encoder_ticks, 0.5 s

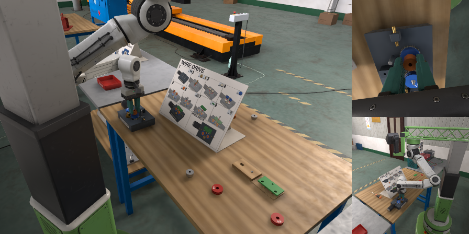R joints -146 64 125 132 -47 -85 -68, 406 193 85, 0 0 -100, -95 32 0, 23. Torso joints 596. Base. Camera -356 -567 695, 70 48 -52, 57 -82 0
390,2775,3469,3546,1508,1083,1278,23,596,0,0,2048

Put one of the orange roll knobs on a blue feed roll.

565,2930,3539,3534,1459,1252,1763,0,595,0,0,2048
